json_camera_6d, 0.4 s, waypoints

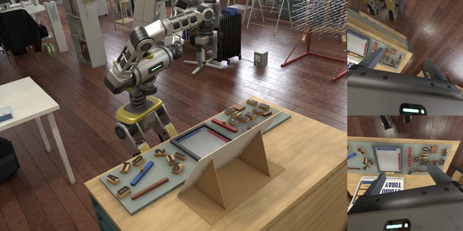R 153 -252 1450, 10 85 51, 61 -46 65, 110. L 198 -476 1688, 10 85 51, 60 -46 65, 110. Base. Camera 904, -10 -86 -51
{"right": {"position": [0.153, -0.252, 1.450], "rotation": [-0.789, -0.244, 0.564, 0.606, -0.458, 0.650], "gripper": 0.110}, "left": {"position": [0.198, -0.476, 1.688], "rotation": [-0.790, -0.243, 0.563, 0.605, -0.458, 0.651], "gripper": 0.110}, "base": [0.000, 0.000, 0.000]}

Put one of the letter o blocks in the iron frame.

{"right": {"position": [0.154, -0.252, 1.450], "rotation": [-0.789, -0.243, 0.564, 0.606, -0.457, 0.651], "gripper": 0.110}, "left": {"position": [0.197, -0.476, 1.688], "rotation": [-0.790, -0.242, 0.564, 0.605, -0.457, 0.652], "gripper": 0.110}, "base": [0.000, 0.000, -0.173]}
